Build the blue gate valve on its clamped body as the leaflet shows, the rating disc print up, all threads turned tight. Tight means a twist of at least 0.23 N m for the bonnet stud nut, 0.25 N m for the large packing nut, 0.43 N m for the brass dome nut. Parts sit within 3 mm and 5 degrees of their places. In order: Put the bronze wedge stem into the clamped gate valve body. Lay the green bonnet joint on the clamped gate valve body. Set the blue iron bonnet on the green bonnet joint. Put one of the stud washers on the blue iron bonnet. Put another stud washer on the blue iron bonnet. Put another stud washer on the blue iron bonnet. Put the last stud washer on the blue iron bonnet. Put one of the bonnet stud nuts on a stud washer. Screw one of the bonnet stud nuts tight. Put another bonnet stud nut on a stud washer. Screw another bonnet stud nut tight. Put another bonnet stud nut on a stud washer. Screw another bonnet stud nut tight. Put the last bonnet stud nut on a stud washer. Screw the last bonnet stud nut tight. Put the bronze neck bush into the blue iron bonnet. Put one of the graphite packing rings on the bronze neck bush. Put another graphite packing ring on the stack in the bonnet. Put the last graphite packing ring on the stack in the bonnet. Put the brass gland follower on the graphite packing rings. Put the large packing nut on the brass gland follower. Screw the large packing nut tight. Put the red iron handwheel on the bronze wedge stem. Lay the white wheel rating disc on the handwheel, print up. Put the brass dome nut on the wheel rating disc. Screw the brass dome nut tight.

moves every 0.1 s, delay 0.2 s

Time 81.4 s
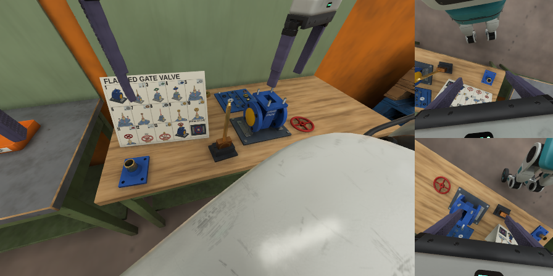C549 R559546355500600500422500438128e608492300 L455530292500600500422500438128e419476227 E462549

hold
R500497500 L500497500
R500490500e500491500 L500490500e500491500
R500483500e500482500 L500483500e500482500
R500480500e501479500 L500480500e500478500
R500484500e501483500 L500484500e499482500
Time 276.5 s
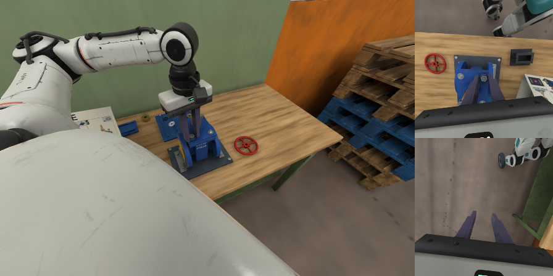C549 R665551199500600500455500589046e601490159 L487585330500600500425500434026e413528334 E540549

L500500500500501500486
hold
hold
hold
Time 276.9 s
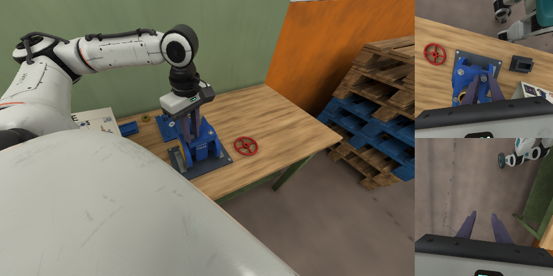C549 R665551199500600500455500589046e602490158 L487586329500600500432500427026e413528334 E540549

hold
hold
L500500500500503500500
L500500500499522500495
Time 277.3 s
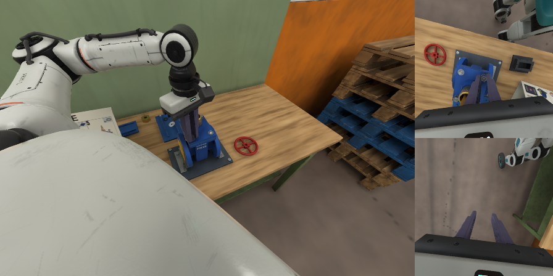C549 R665551199500600500455500589046e601490158 L487586329500600501431500427016e413528334 E540549

L500500500499542500500
L500500500500552500500
L500500500500553500500e501499500
L500500500500553500500
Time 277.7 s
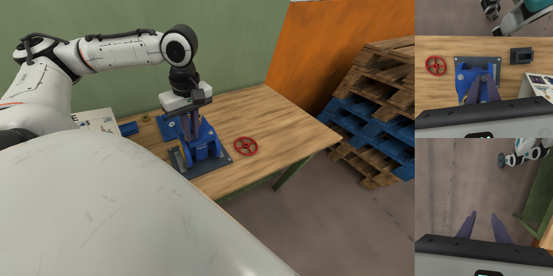C549 R665551199500600500455500589046e602490158 L487586329500600500412500453016e413528334 E540549

L500500500500554500500
L500500500500554500500
L500500500500553500500e501499500
L500500500500553500500
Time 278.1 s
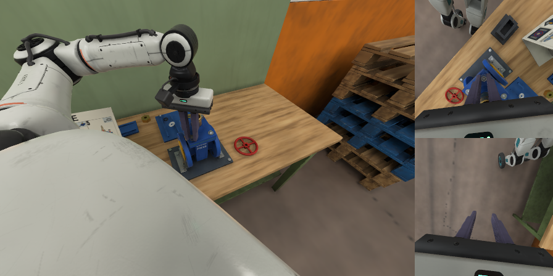C549 R665551199500600500455500589046e602490158 L487586329500600500405500531016e413529334 E540549

L500500500500554500500
L500500500500554500500
L500500500500553500500
L500500500500553500500e501499500
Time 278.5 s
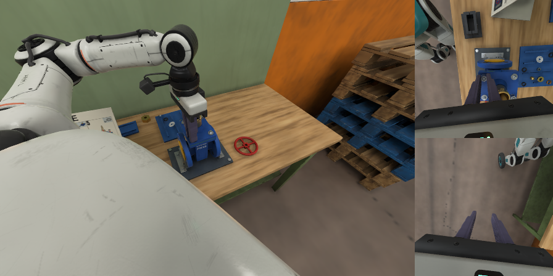C549 R665551199500600500455500589046e602490158 L487586330500600500456500590016e413529334 E540549

L500500500500554500500
L500500500500554500500
L500500500500554500500
L500500500500553500500
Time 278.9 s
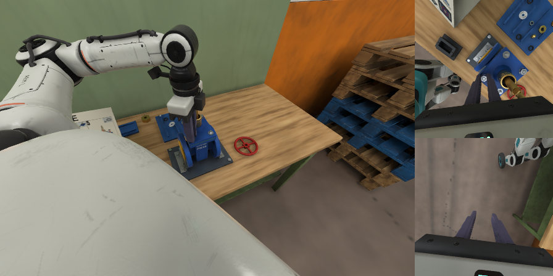C549 R665551199500600500455500589046e602490158 L487586330500600500535500594016e413529334 E540549

L500500500500553500500e498497499
L500500500500554500500
L500500500500554500500
L500500500500553500500
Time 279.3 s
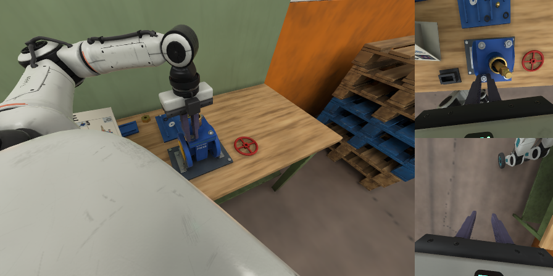C549 R665551199500600500455500589046e602490158 L487586330500600500587500549016e413529334 E540549

L500500500500553500500
L500500500500554500500
L500500500500554500500
L500500500500553500500e500500500
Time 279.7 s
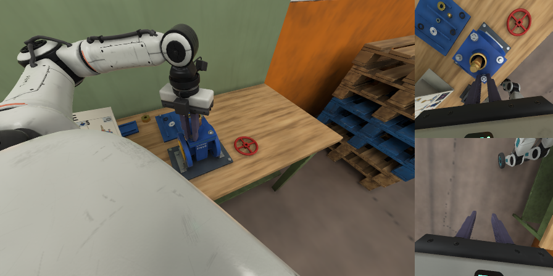C549 R665551199500600500455500589046e602490158 L487586330500600500592500462016e413530334 E540549

L500500500500550500510
L500500500500531500500
L500500500500511500500
hold
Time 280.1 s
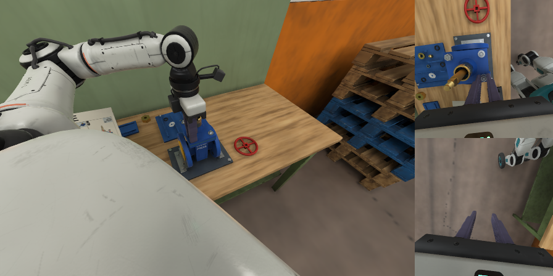C549 R665551199500600500455500589046e602490158 L488586330500600500538500408016e413531334 E540549

hold
hold
L500500500500477500500
L500500500500455500500
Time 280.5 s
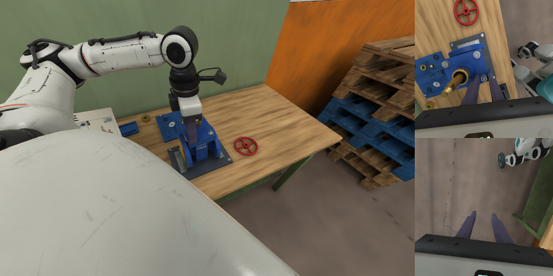C549 R665551199500600500455500589046e602490158 L488586330500600500529500404026e413531334 E540549

L500500500500447500500e500496499
L500500500500447500500
L500500500500447500500
L500500500500446500500
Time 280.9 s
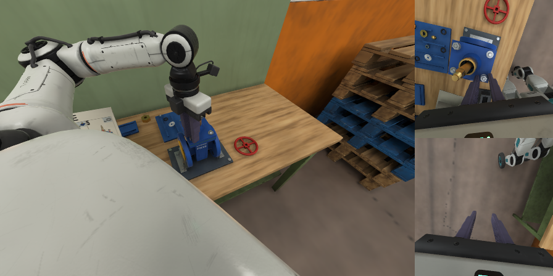C549 R665551199500600500455500589046e602490158 L488586330500600500580500440026e413530334 E540549

L500500500500446500500
L500500500500447500500
L499500500500447500500e499497499
L499500500500446500500
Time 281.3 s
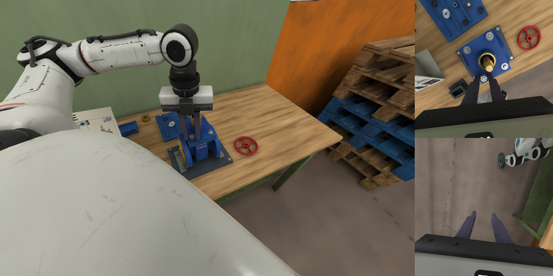C549 R665551199500600500455500589046e601490159 L488586330500600500599500516026e413530334 E540549

L500500500500446500500
L500500500500447500500
L500500500500447500500
L500500500500446500500e501498500
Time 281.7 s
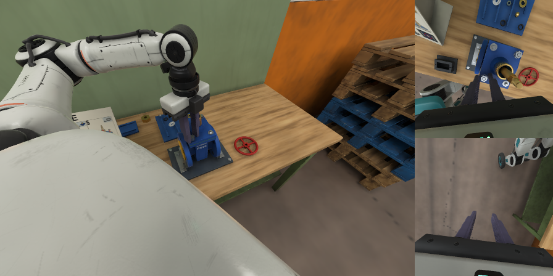C549 R665551199500600500455500589046e602490159 L487586330500600500557500582026e413529334 E540549

L500500500500446500500
L501500500500447500500
L500500500500447500500
L500500500500446500500e498496499
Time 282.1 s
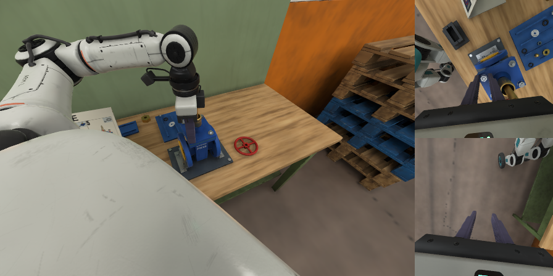C549 R665551199500600500455500589046e602490158 L487586330500600500480500598026e413529334 E540549

L500500500500446500500
L500499500500447500500
L500500500500447500500
L500501500500446499500
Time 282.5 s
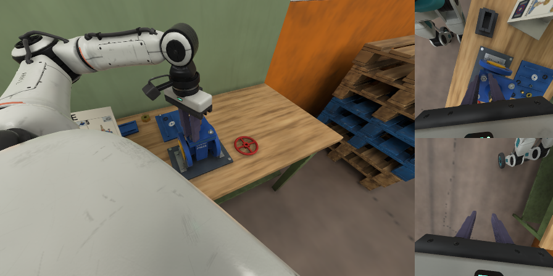C549 R665550199500600500455500589046e601490159 L487585330500600501416499554026e413527334 E540549

L500500500500446499500
L500500499500447500500
L500500499500447500500e500497500
L500500500500450500500
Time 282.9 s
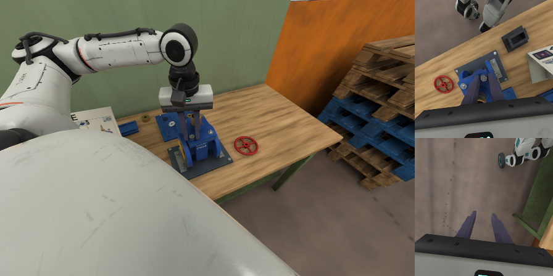C549 R665550199500600500455500589046e602490159 L487585330500600500403500476026e413528334 E540549

L500500500500469500500
L500500500500489500500
hold
hold
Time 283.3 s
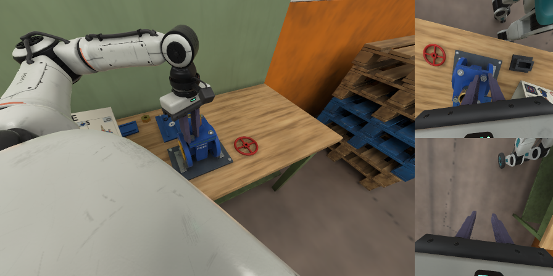C549 R665551199500600500455500589046e602490158 L487586329500600500431500427026e413528334 E540549

L500500500500500500474
hold
hold
hold
L500500500500504500500
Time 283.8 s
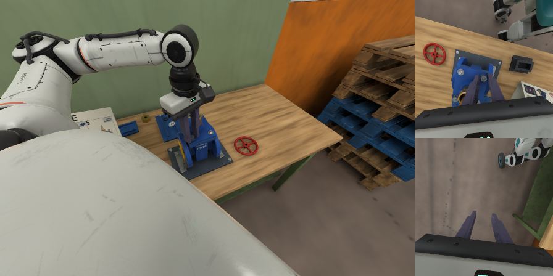C549 R665551199500600500455500589046e602490158 L487586330500600500432500427017e413528334 E540549

L500500500500522500500
L500500500500541500500
L500500500499549500500
L500500500499551500500e498498499
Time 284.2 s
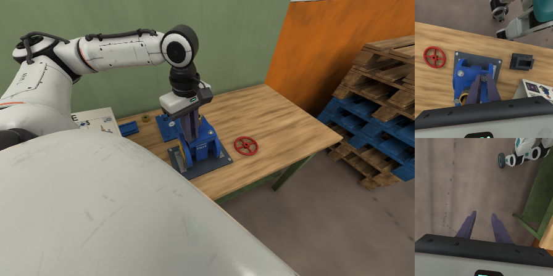C549 R665551199500600500455500589046e602490158 L487586330500600500427500431016e413528334 E540549

L500500500500551500500
L500500500500551500500
L500500500500551500500
L500500500500551500500
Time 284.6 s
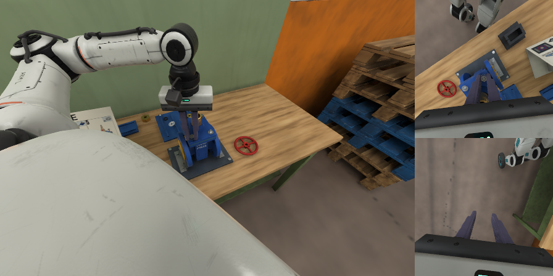C549 R665550199500600500455500589046e601490159 L487585330500600500400500507016e413527334 E540549

L500500500500551500500
L500500500500551500500
L500500500500551500500e501498500
L500500500500552500500
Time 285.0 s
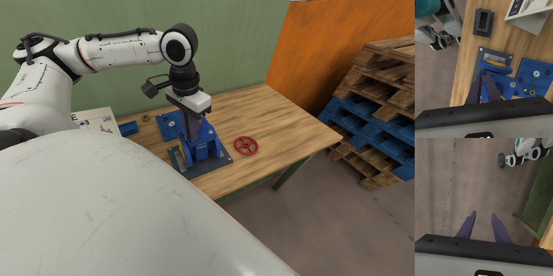C549 R665550199500600500455500589046e601490159 L487585330500600500433500574016e413528334 E540549

L500500500500552500500
L500500500500551500500
L500500500500551500500
L500500500500551500500
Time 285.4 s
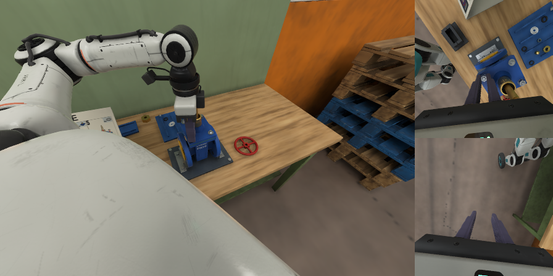C549 R665551199500600500455500589046e602490159 L487586330500600500504500600016e413529334 E540549

L500500500500551500500e501499500
L500500500500551500500
L500500500500551500500
L500500500500551500500
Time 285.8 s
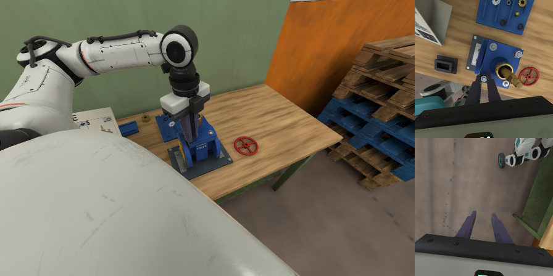C549 R665551199500600500455500589046e602490158 L487586330500600500573500569016e413530334 E540549

L500500500500551500500
L500500500500551500500e500497499
L500500500500552500500
L500500500500551500500
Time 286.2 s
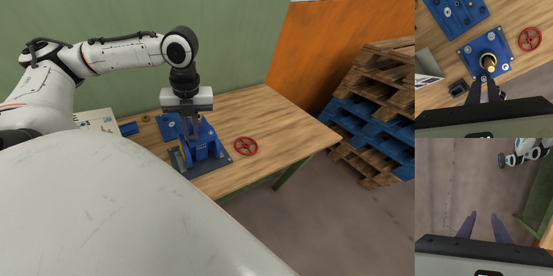C549 R665551199500600500455500589046e602490158 L487586330500600500600500499016e413530334 E540549

L500500500500551500500
L500500500500549500500
L500500500500536500500
L500500500500523500500
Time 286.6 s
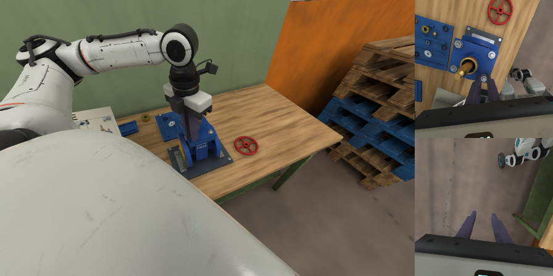C549 R665550199500600500455500589046e601490159 L488585330500600500571500430016e413529334 E540549

L500500500500517500500
L500500500500514500500
L500500500500509500500
hold
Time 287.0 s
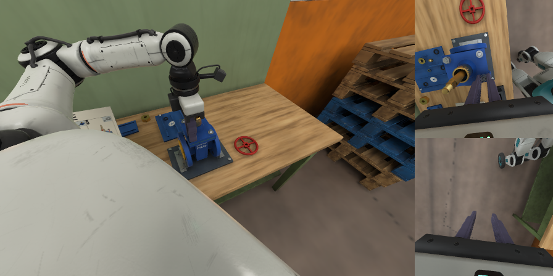C549 R665550199500600500455500589046e601490159 L487586330500600500536500407016e413530334 E540549

hold
L500500500500500500510
hold
hold
hold
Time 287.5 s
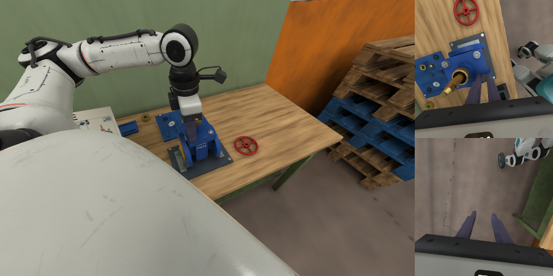C549 R665550199500600500455500589046e601490159 L487586330500600500529500404016e413530334 E540549

L500500500500497500500
L500500500500481500500
L500500500500463500500e500497500
L500500500500455500500
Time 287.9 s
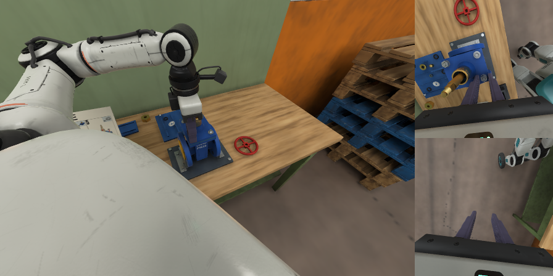C549 R665550199500600500455500589046e601490159 L487586330500600500531500405026e413530334 E540549

L500500500500454500500
L500500500500454500500
L500500500500454500500
L500500500500454500500
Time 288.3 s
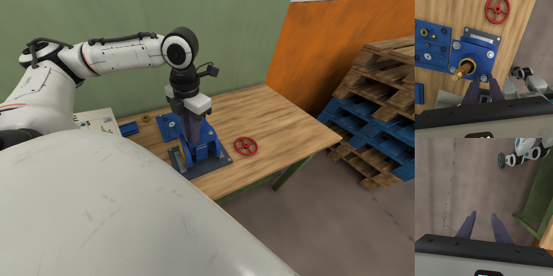C549 R665551199500600500455500589046e602490158 L488587330500600500580500440026e413530334 E540549

L500500500500453500500e499497499
L500500500500453500500
L500500500500454500500
L500500500500454500500
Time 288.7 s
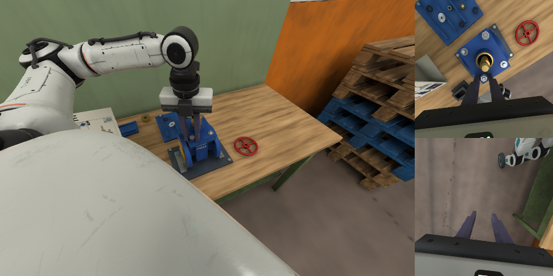C549 R665551199500600500455500589046e602490158 L488586329500600500600500505026e413530334 E540549

L500500500500457500500
L500500500500473500500
hold
hold
